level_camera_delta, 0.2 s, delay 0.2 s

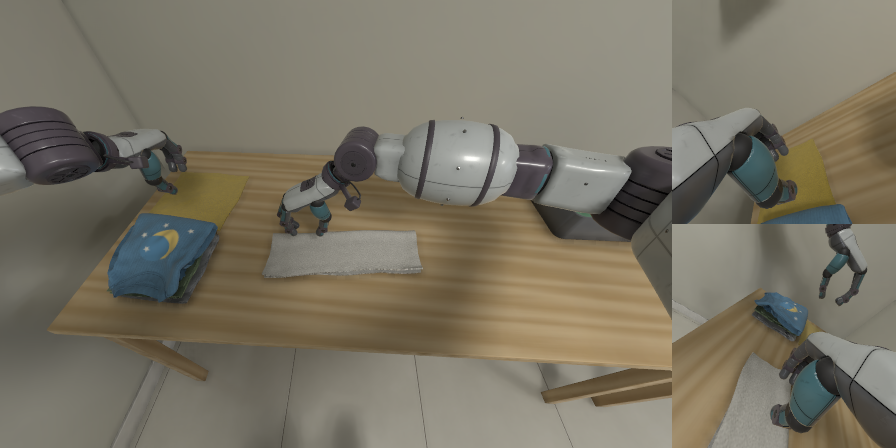R -75 497 418, -1 100 2, -99 -1 13, 46, tips 22 25 153, 30 91 155, 6 91 154. L -388 381 486, -1 97 26, 4 26 -97, 44, tips 21 -26 153, 30 -90 154, 6 -91 154. Base. Head 0 49. Camera 1395, 0 75 66, 100 0 0

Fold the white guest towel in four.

R427543498499485493499t500500500i500499500 L500500500500500500501t500500500 B500500500
